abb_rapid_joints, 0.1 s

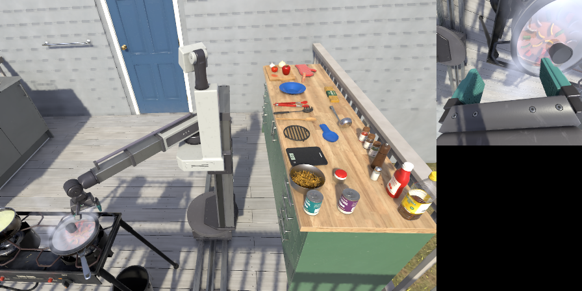R joints -45 158 158 0 -90 106, 554 508 959, 0 0 -100, 87 49 0, 94. Torso joints 672. Base. Camera -183 1221 1962, 6 -77 -63, -100 -3 -6
MoveAbsJ [-45.2,157.7,157.6,0.1,-90.0,106.0], vmax, fine, tool0;
g_MoveTo 94.0;
Set_torso [671.6];
Set_base [0.0,0.0,0.0];

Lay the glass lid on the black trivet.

MoveAbsJ [-43.5,174.7,174.8,0.1,-89.9,114.8], vmax, fine, tool0;
